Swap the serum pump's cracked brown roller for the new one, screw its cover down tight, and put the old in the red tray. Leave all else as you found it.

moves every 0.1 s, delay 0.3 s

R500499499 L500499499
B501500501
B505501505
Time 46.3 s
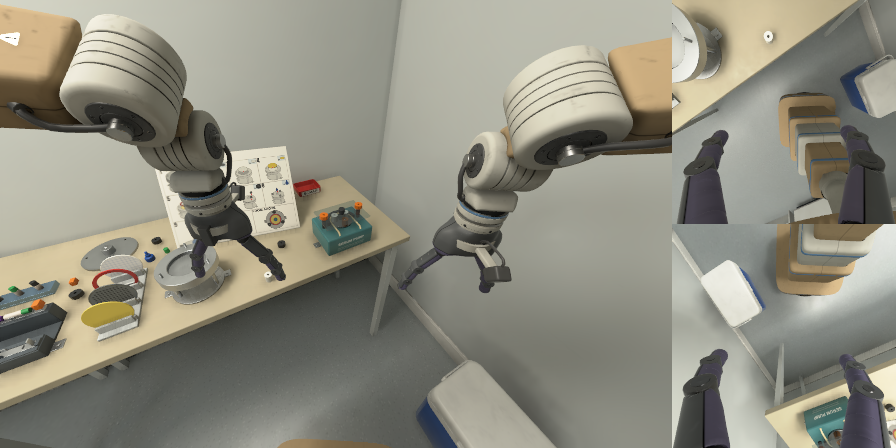C539 R549585310500600500400500504126t500426646i500574647e592499280 L456580313500600500600500496126t500575646i500426647e410497285

B511502510
B516503514
B521504518
B526505523
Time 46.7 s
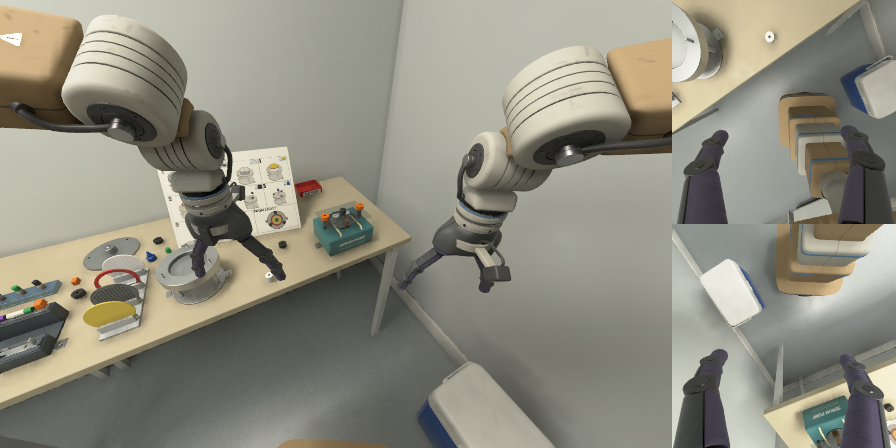C539 R549585310500600500400500504126t500426646i500574647e592499279 L456580313500600500600500496126t500575646i500426647e410497286

B530505527
B534506531
R500498498 B538507534
B540508536
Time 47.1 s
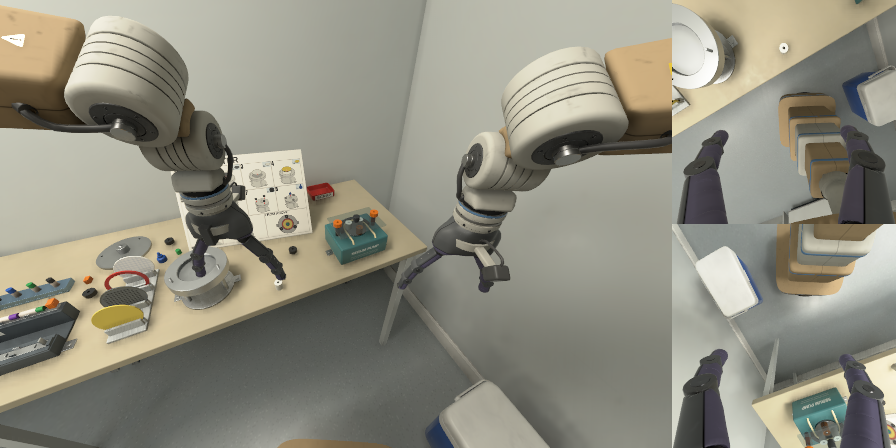C539 R549585310500600500400500504126t500426646i500574647e593499277 L456580313500600500600500496126t500575646i500426647e411497285

B541508538
B544509540
B545509540
B545509541
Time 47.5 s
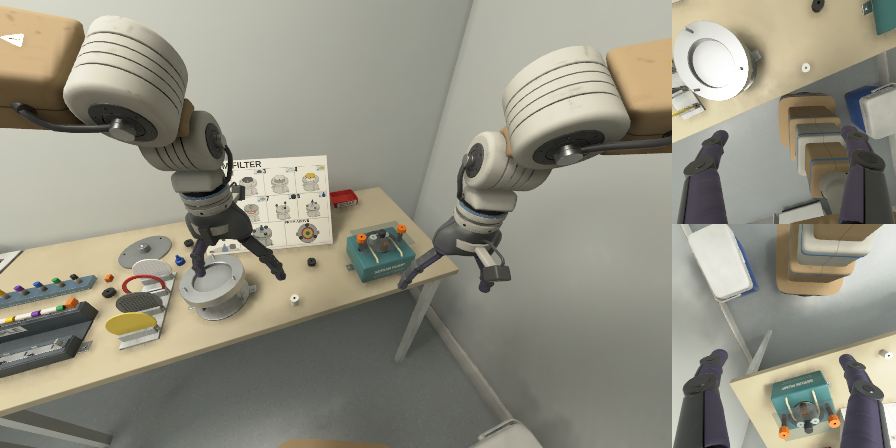C539 R549585310500600500400500504126t500426646i500574647e593499276 L456580313500600500600500496126t500575646i500426647e411497284

B544509540
B544509540
B542508538
B541508537
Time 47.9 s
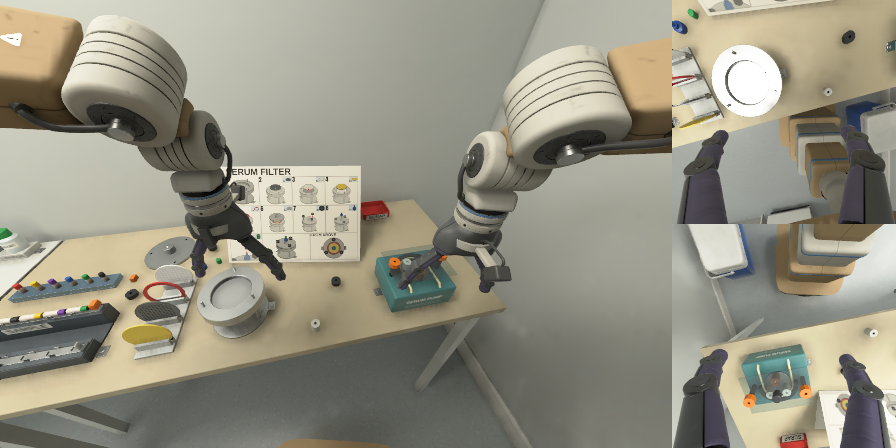C539 R549585310500600500400500504126t500426646i500574647e593499275 L456580313500600500600500496126t500575646i500426647e411497284

B537507533
B534506530
B530506527
B526505524
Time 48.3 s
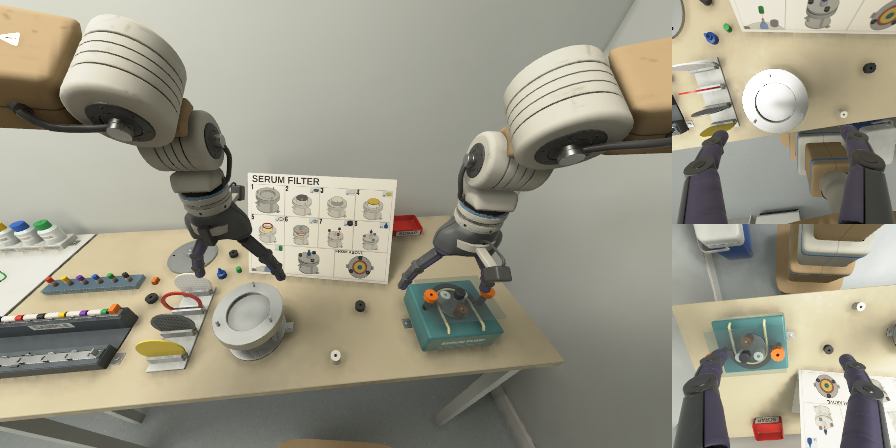C539 R549585310500600500400500504126t500426646i500574647e593499276 L456580313500600500600500496126t500575646i500426647e411497284

B521504520
B516503515
B511502510
B506501505
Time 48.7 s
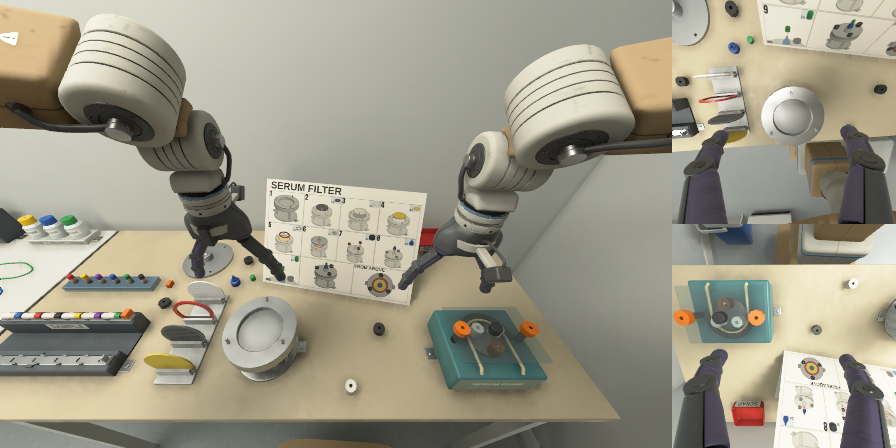C539 R549585310500600500400500504126t500426646i500574647e593499277 L456580312500600500600500496126t500575646i500426647e411497284

hold
hold
hold
hold
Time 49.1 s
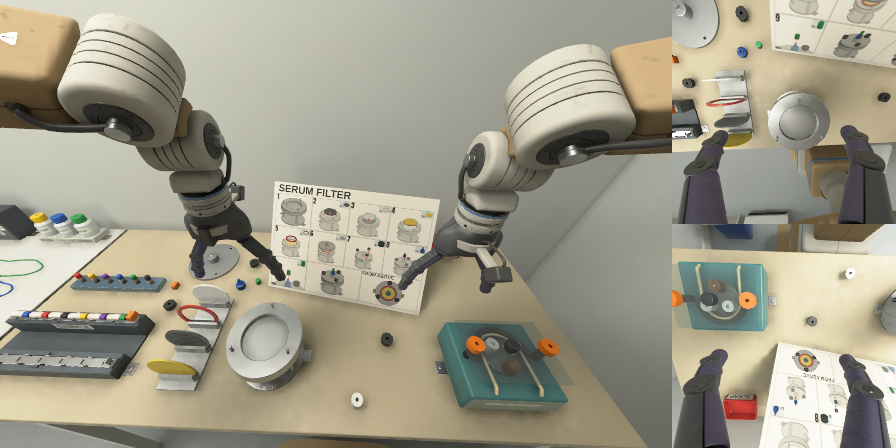C539 R549585310500600500400500504126t500426646i500574647e592499279 L456580312500600500600500496126t500575646i500426647e410497284

R500498500
R500491499
R501484497500502500500t500505500i500494500
R506481492500510500500t500512500i500488500
